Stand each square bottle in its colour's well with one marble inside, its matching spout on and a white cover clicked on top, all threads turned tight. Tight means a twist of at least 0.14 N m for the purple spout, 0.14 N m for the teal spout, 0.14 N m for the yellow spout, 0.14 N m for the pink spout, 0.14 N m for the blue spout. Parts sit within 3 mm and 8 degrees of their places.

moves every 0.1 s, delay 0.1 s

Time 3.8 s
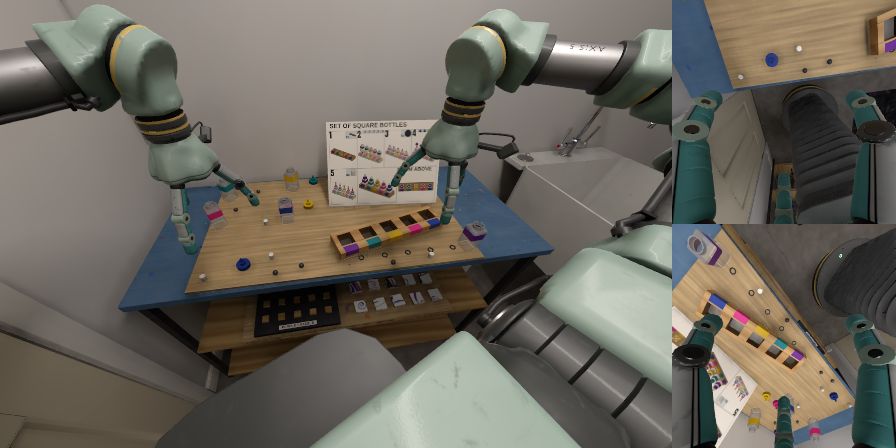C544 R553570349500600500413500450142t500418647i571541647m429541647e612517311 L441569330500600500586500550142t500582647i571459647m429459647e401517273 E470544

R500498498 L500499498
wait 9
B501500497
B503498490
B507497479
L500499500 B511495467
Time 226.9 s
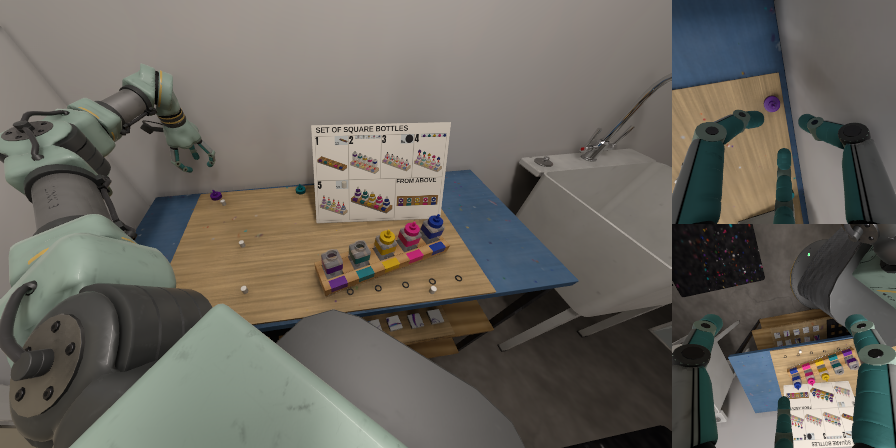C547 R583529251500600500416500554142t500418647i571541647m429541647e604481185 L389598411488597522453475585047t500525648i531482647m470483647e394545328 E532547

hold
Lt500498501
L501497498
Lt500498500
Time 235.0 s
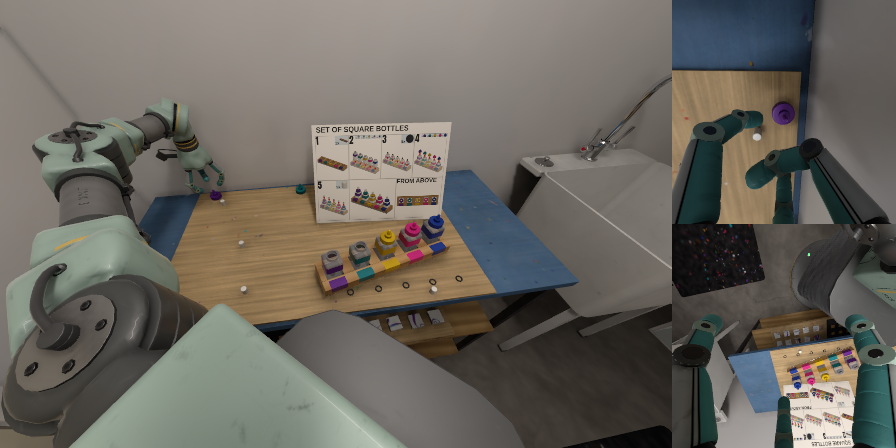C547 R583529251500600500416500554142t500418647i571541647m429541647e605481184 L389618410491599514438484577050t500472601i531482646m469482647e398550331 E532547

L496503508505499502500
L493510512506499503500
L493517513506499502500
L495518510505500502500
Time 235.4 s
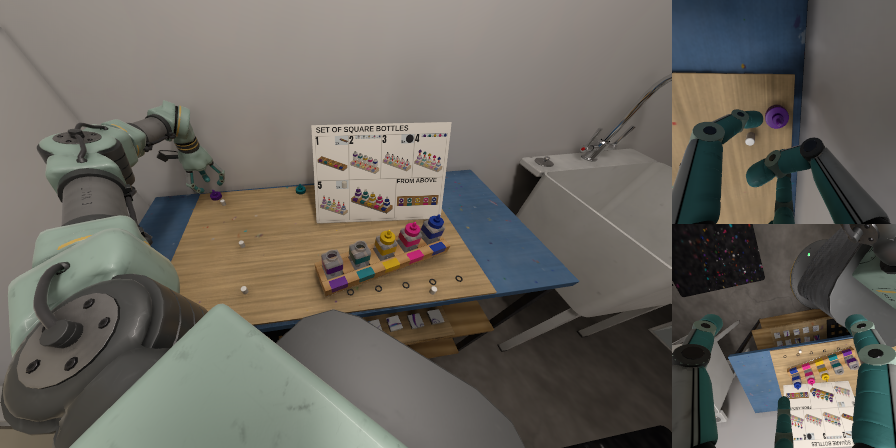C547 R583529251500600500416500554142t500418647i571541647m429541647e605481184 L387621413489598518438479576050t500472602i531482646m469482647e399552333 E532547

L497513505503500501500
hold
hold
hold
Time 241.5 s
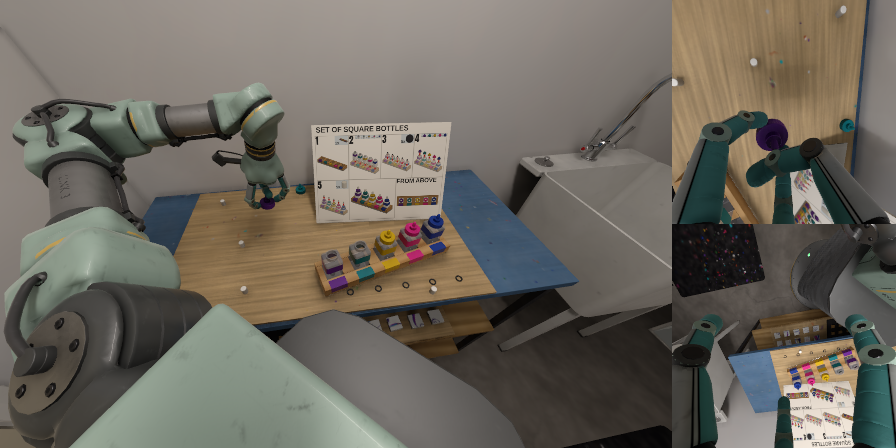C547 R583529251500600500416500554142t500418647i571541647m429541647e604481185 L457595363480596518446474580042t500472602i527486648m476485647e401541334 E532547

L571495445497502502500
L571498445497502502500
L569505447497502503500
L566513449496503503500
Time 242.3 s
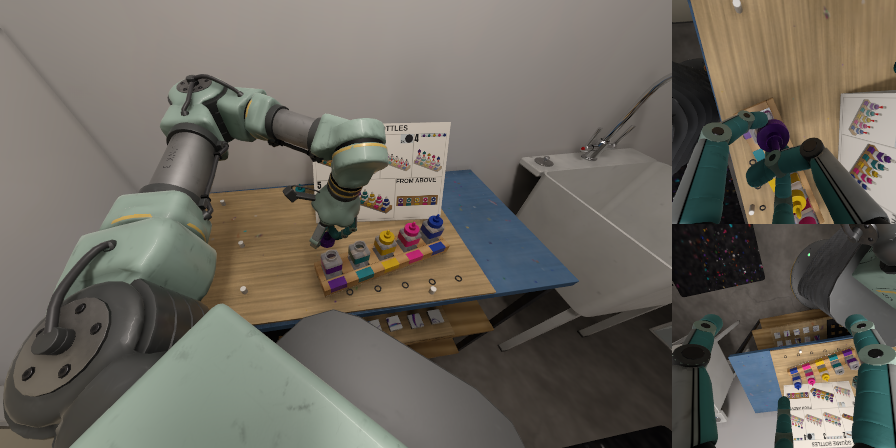C547 R583529251500600500416500554142t500418647i571541647m429541647e603481184 L497600333474596514453475585042t500472602i527486648m476485647e449540353 E532547

L502506496499501500500
hold
hold
hold
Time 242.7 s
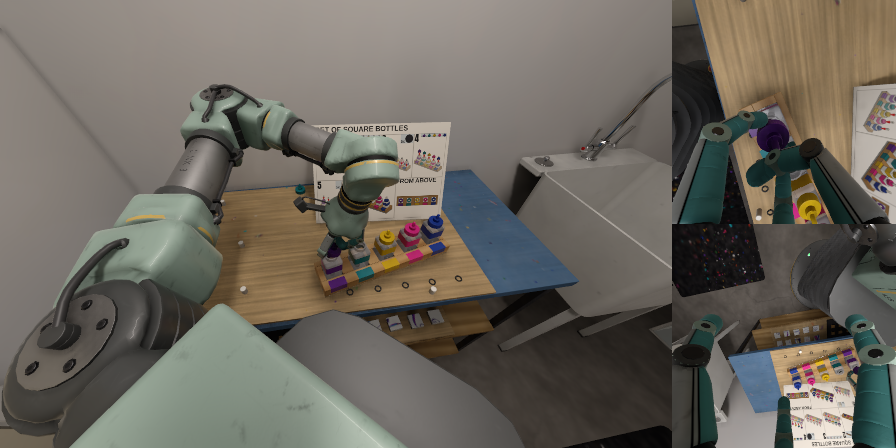C547 R583529251500600500416500554142t500418647i571541647m429541647e604481184 L499603331474596513454476586041t500472602i527486648m476485647e451541353 E532547

hold
hold
L499499500
L498499500
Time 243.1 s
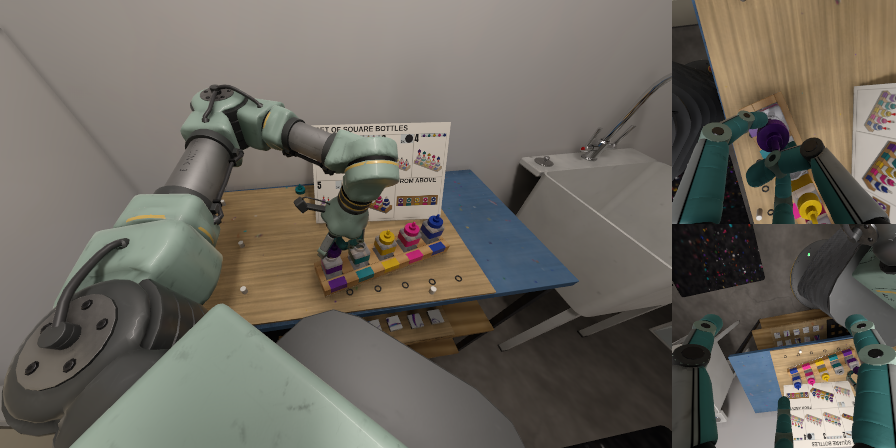C547 R583529251500600500416500554142t500418647i571541647m429541647e604481184 L499603331474596513454476586041t500472602i527486648m476485647e451541353 E532547

hold
L499499500
hold
hold
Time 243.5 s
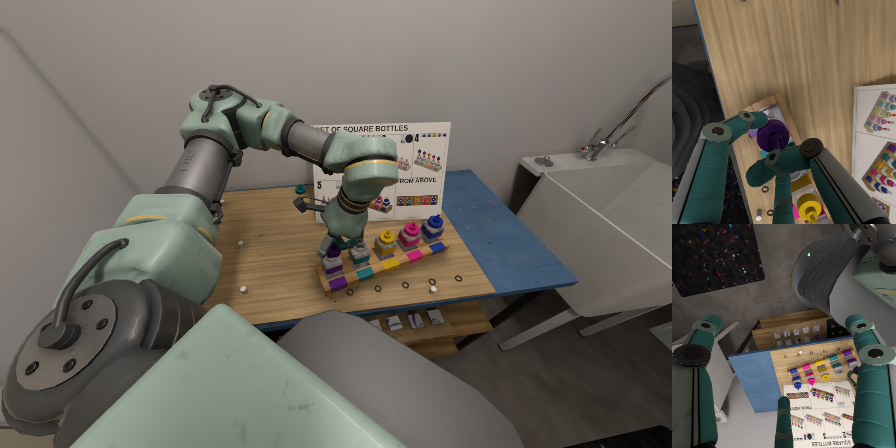C547 R583529251500600500416500554142t500418647i571541647m429541647e604481184 L498603332474596513454476586042t500472602i527486648m476485647e450541353 E532547

hold
hold
L499500499
L499502499500501501500
L500505499500502501500
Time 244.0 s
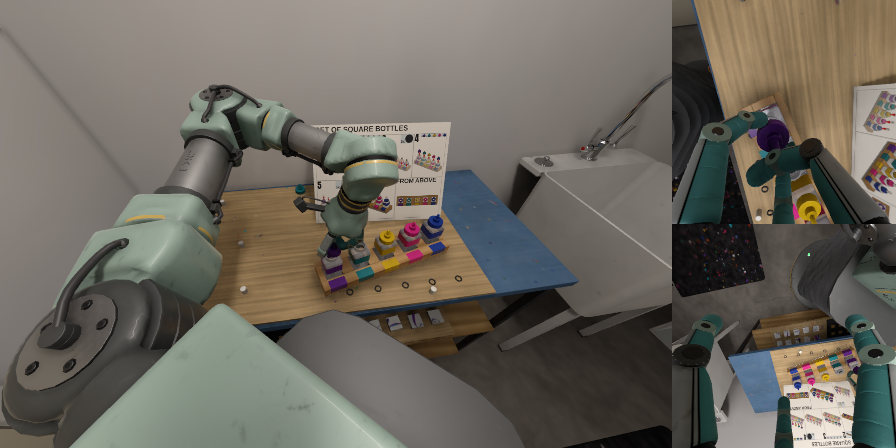C547 R583529251500600500416500554142t500418647i571541647m429541647e604481184 L498603332474596513454476586041t500472602i527486648m476485647e451541353 E532547

L500506499
L500506498501502501500
L498504498
L497503497501501500500
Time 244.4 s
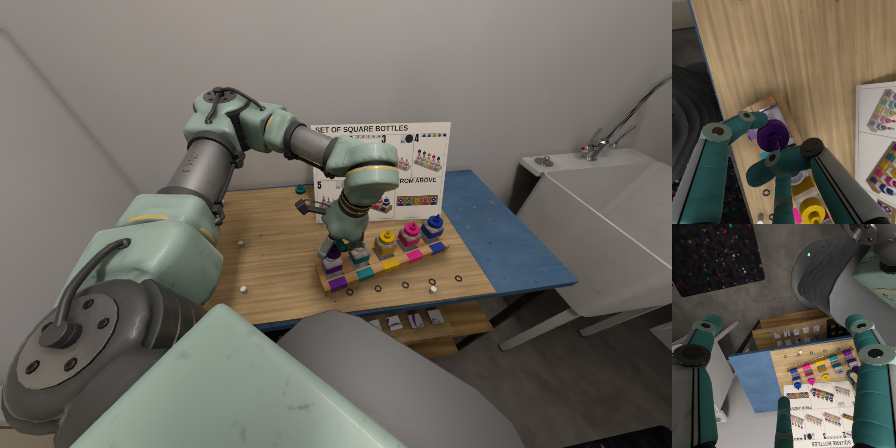C547 R583529251500600500416500554142t500418647i571541647m429541647e604481184 L499605332473595513456475586042t500472602i527486648m476485647e451542353 E532547

L495501497501501498500
L495500497502500495500
L495500497504500491500
L496501497506500488500
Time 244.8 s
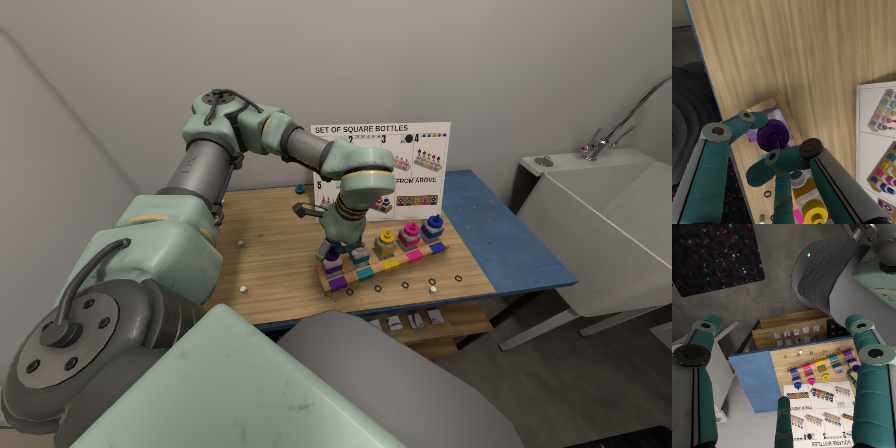C547 R583529251500600500416500554142t500418647i571541647m429541647e604481184 L497606331476596516456475586041t500472602i527486648m476485647e449543353 E532547

L496502497507500487500
L497502498507500488500
L498503499
L500503499503500495500
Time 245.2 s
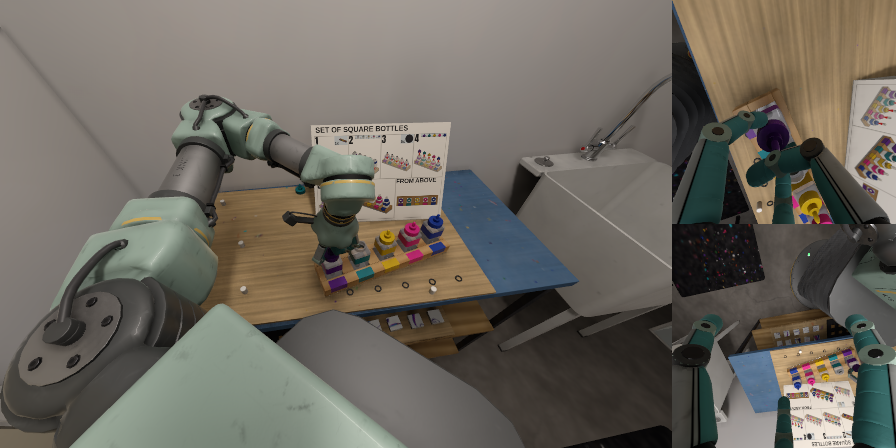C547 R583529251500600500416500554142t500418647i571541647m429541647e604481184 L497607331489597523453475584041t500472602i527486648m476485647e444545353 E532547

L500503499
hold
hold
hold
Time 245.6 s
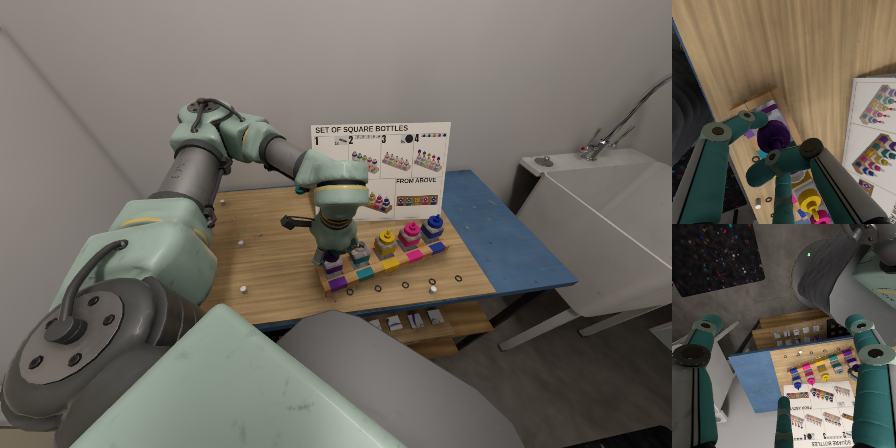C547 R583529251500600500416500554142t500418647i571541647m429541647e604481185 L497608331490597523452475584041t500472602i527486648m476485647e443546353 E532547

hold
Li503498500m497498500
Li509495500m492495500
hold
Lt500500499m493496500
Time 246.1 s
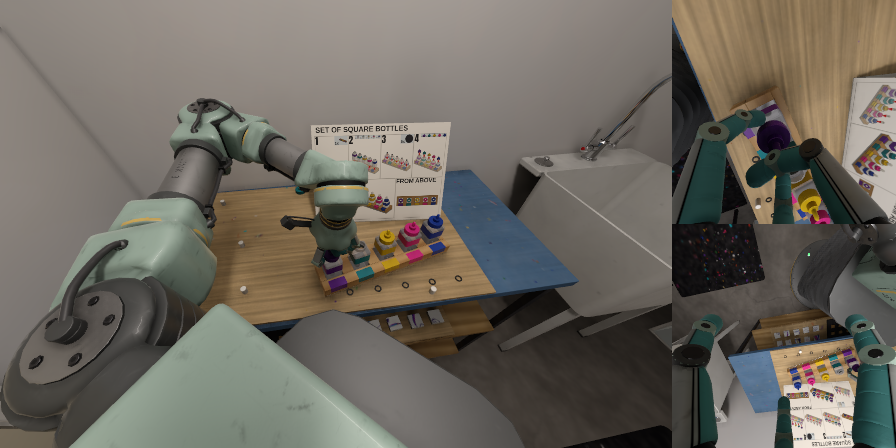C547 R583529251500600500416500554142t500418647i571541647m429541647e604481185 L497608331490597523452475584048t500472602i531483648m472482647e443546353 E532547

Lt500500498i499500500m498499500
Lt500500499m500501500
Lt500500501
Lt500500502i499500499m500501499
Li500499499m499500499
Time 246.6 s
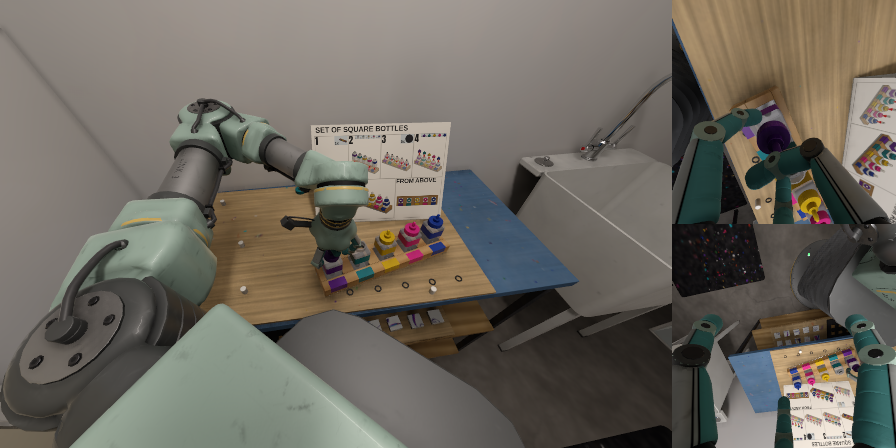C547 R583529251500600500416500554142t500418647i571541647m429541647e604481184 L497608331490597523452475584052t500472601i533482648m469481647e443546353 E532547

Lt500500502
Lt500501500
Lt500501499
Lt500501499
Lt500500501
L500497499t500499501
L500489499t500499501
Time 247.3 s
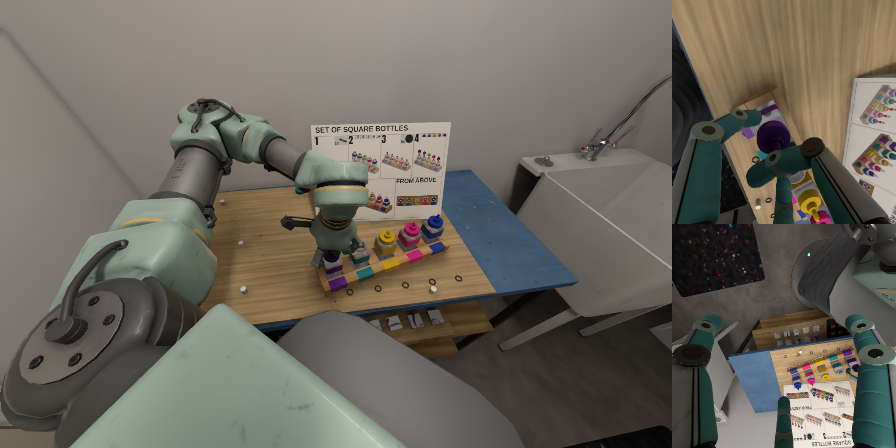C547 R583529251500600500416500554142t500418647i571541647m429541647e604481184 L497608331490597523452475584052t500472602i533482647m468481647e443546353 E532547

L500481499
L499474499
L499474499
L499480499
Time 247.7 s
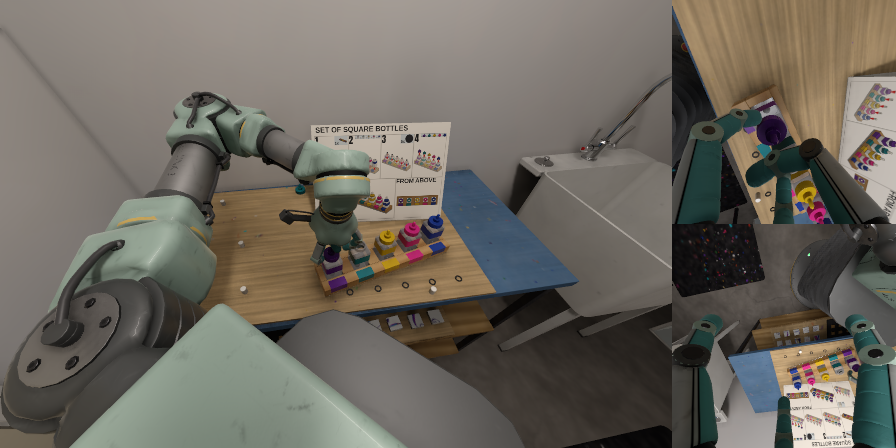C547 R583529251500600500416500554142t500418647i571541647m429541647e604481184 L497602331490597524452475584053t500471602i533481647m468481647e443542352 E532547

hold
hold
hold
hold
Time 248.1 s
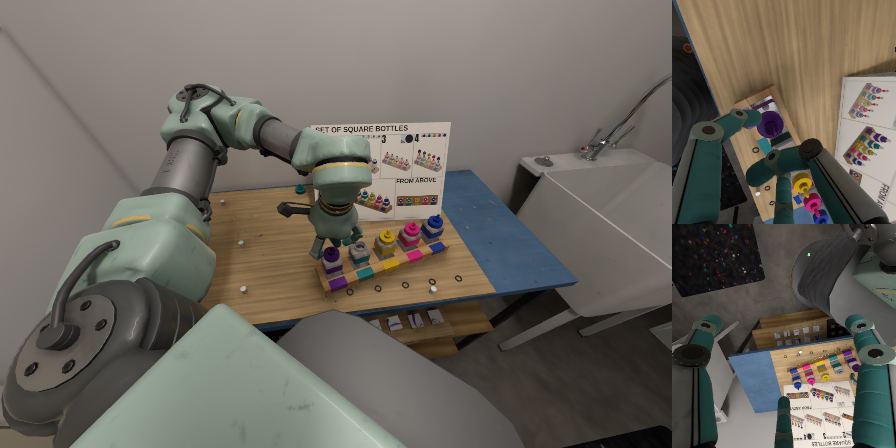C547 R583529251500600500416500554142t500418647i571541647m429541647e604481184 L497599331490597523452475584053t500472602i533481647m468481647e443541352 E532547

Lt500511518i487507500m512508500
Lt500547542
Lt500547540
Lt500537524
Lt500516507m502501500
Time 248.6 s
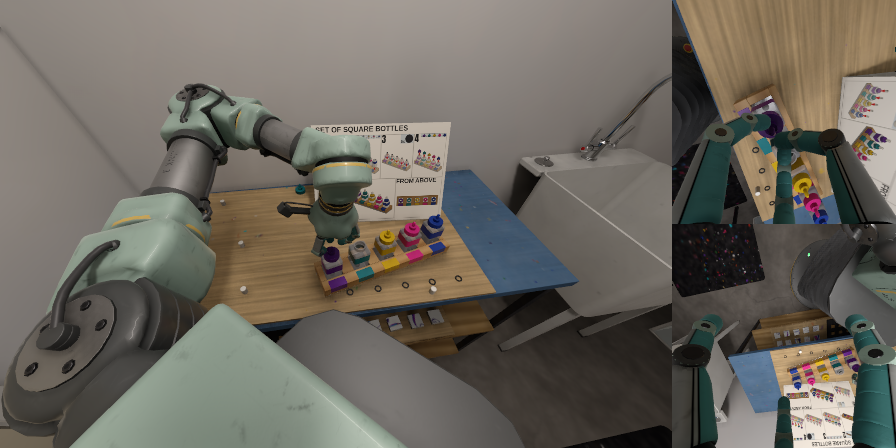C547 R583529251500600500416500554142t500418647i571541647m429541647e604481184 L497599331490597523452475584025t500513643i521488647m479488647e443541352 E532547

hold
Lt500502500
Lt500501500
hold
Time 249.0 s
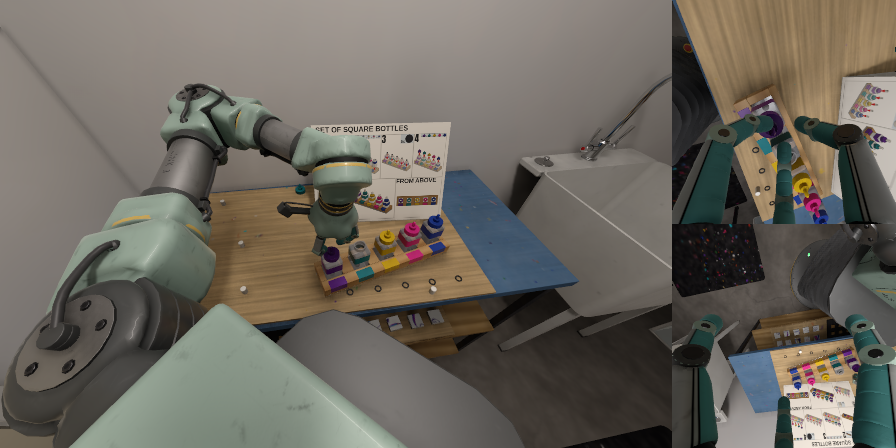C547 R583529251500600500416500554142t500418647i571541647m429541647e604481184 L497599331490597523452475584029t500523647i520489647m480489647e443541352 E532547

L499499499500499500500t500504500i503498500m497498500
L500498498498492497500t500510500i509495500m492495500
L500498498495482494500m492495500
L501498496491470490500
L501499495488460488500e480522497
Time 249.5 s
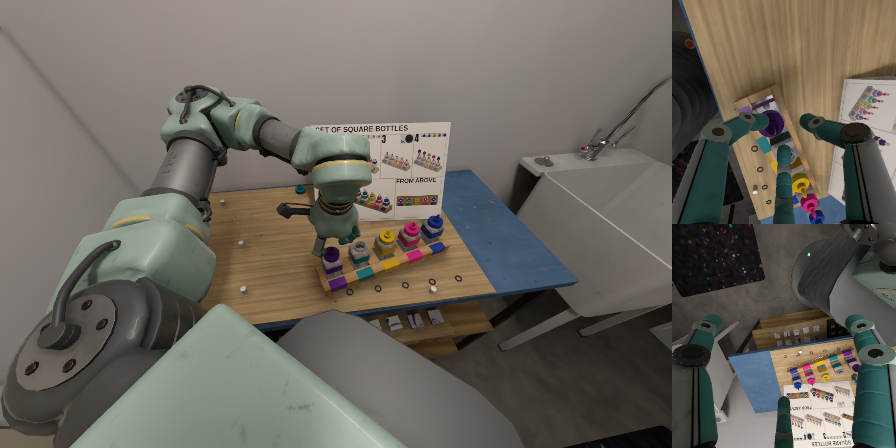C547 R583529251500600500416500554142t500418647i571541647m429541647e604481184 L497599330491597521447477581044t500531647i526485647m474485647e442542352 E532547

L501501495487455488500
L501506495486456490500
L501517496490468493500
L500526497
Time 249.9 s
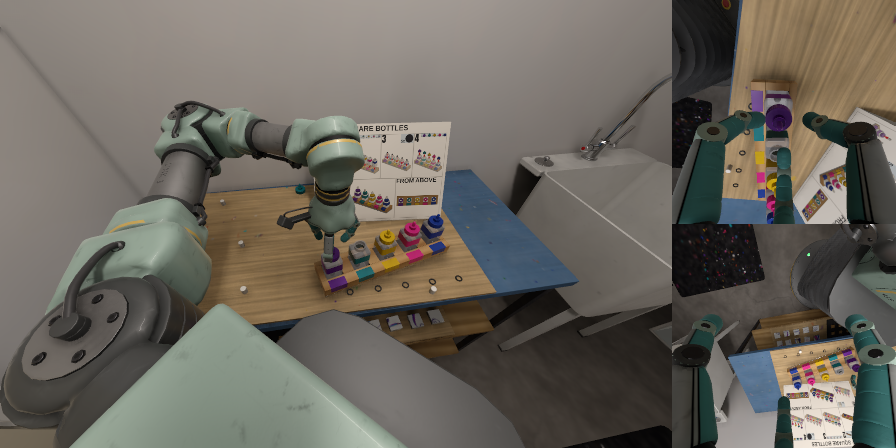C547 R583529251500600500416500554142t500418647i571541647m429541647e604481184 L498600328498600504412496548049t500533647i529484647m472484647e434551351 E532547

L500524498497492499500
L500515499
L500505499500499500500
hold
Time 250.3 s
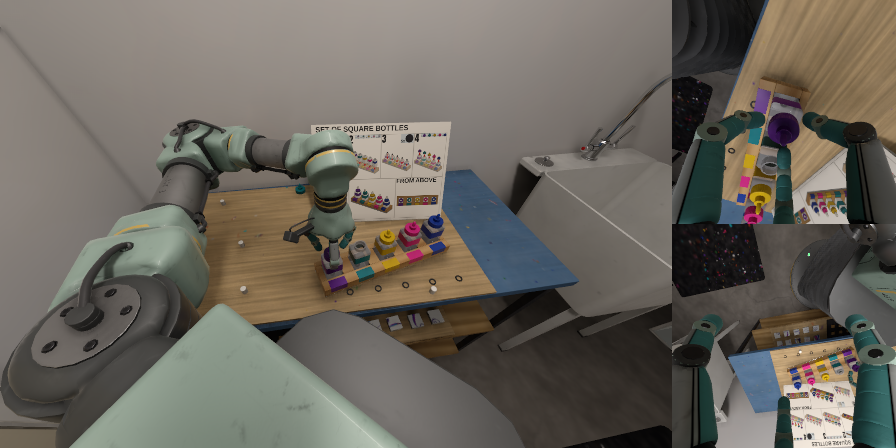C547 R583529251500600500416500554142t500418647i571541647m429541647e604481184 L498607328500600499407500538049t500533647i529484647m471484647e433556351 E532547

hold
hold
Lt500495500i495503500m505503500
L500499499500501500500
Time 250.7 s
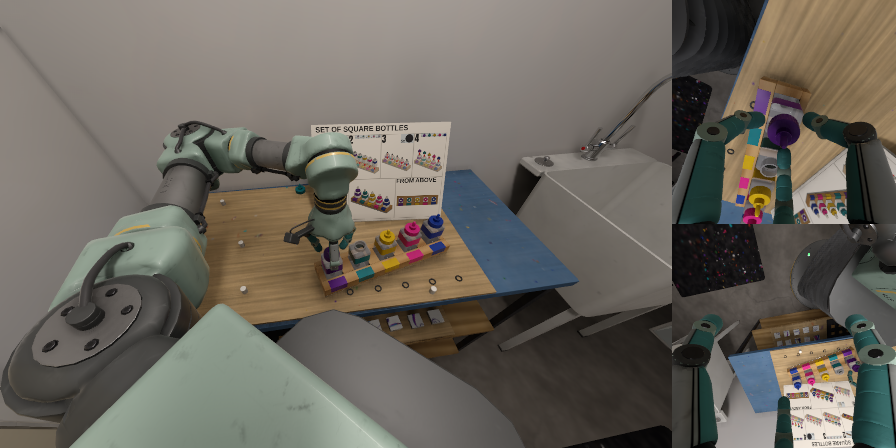C547 R583529251500600500416500554142t500418647i571541647m429541647e604481184 L498607328500600500407500538048t500532647i528484647m472484647e433556351 E532547

Lt500495500i495503500
L500499499500502500500t500495500i495503500m505503500
L499499499500504500500t500497499i496502499m504502499
L499499499500506500500t500490496i487507494m513507494
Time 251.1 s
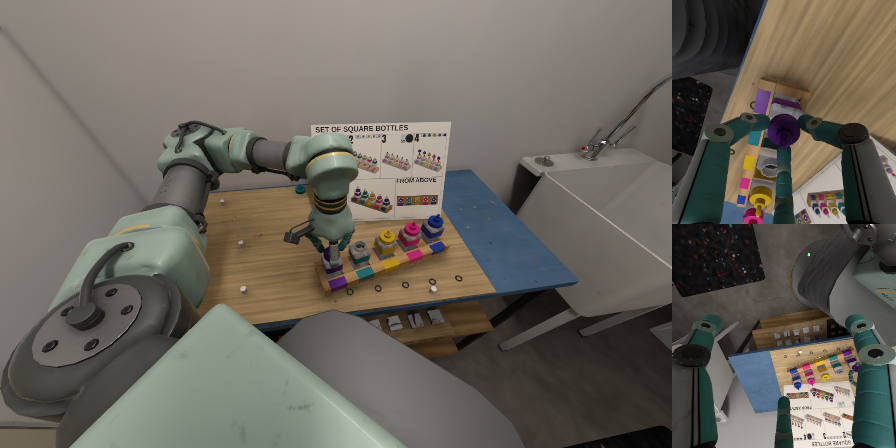C547 R583529251500600500416500554142t500418647i571541647m429541647e604481184 L498607328500600500408500539036t500526647i523487647m477487647e433556351 E532547

L499499499500516500500t500484493i480512489m520511490
L500500499500531500500t500483493i479513489m521512489
L500500499500546500500t500483492i479513488
L500500499500556500500m521511489
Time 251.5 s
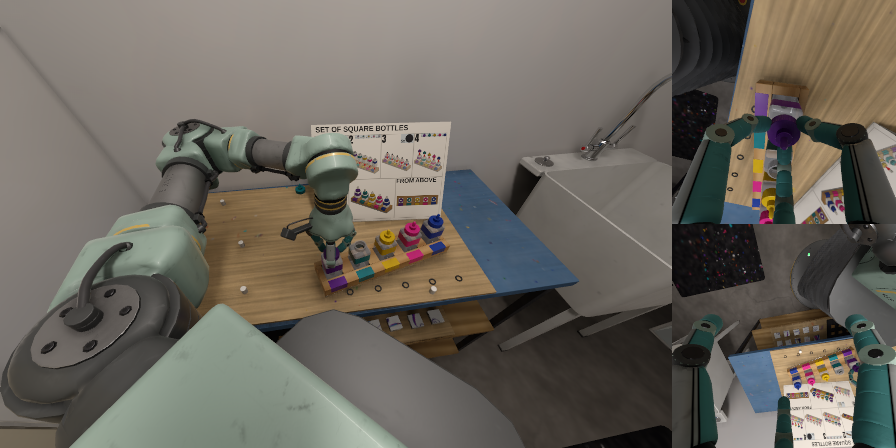C547 R583529251500600500416500554142t500418647i571541647m429541647e604481184 L498607328500600500421500562031t500524646i521488646m480489645e433555351 E532547

L499499499500560500500t500486494i483511491m517508492
L499499499500561500500
L499499499500561500500m517509492
L499499499500561500500
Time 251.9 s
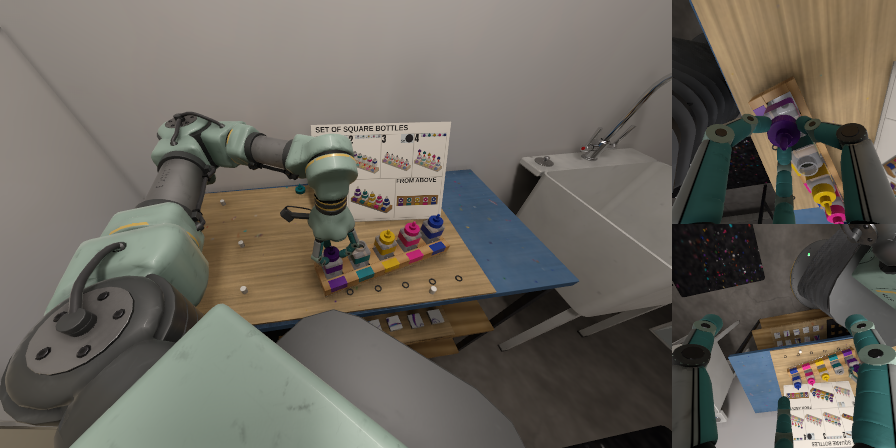C547 R583529251500600500416500554142t500418647i571541647m429541647e604481184 L498607328500600500466500594031t500524646i520487646m480489645e433552351 E532547

L499499499500561500500
L500500499500561500500
L500500499500561500500
L500499499500561500500
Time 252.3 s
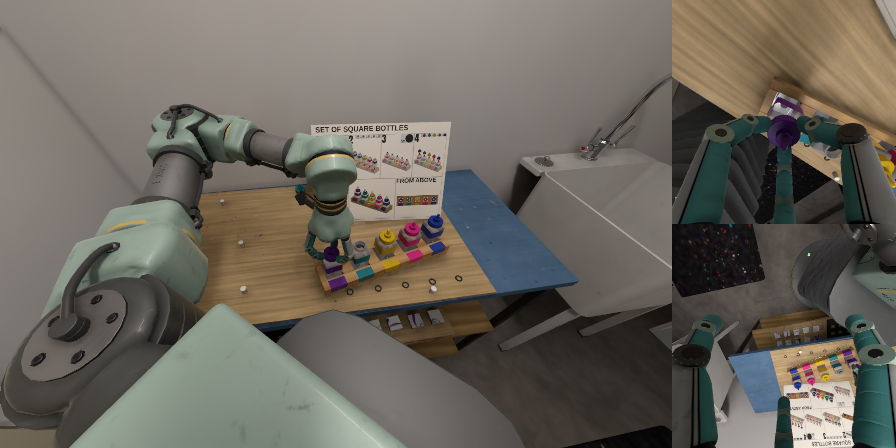C547 R583529251500600500416500554142t500418647i571541647m429541647e604481184 L498608328500600500538500593031t500524646i520487646m479489645e432547351 E532547

L499499499500561500500i484512492
L499499500500561500500
L499499499499561500500
L499499499499561500500
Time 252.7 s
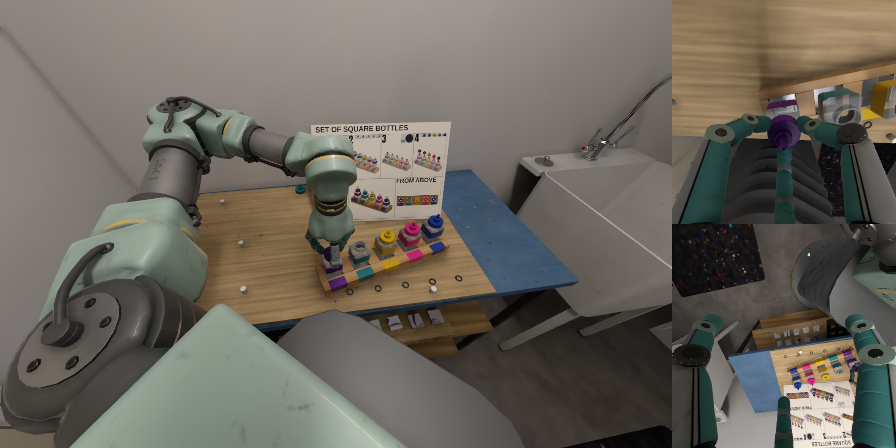C547 R583529251500600500416500554142t500418647i571541647m429541647e604481184 L498608328500600500582500558031t500524646i521488646m480489645e432545350 E532547

L500500499499561500500
L500500500500561499500
L500500499500561499500
L499500499500561499500
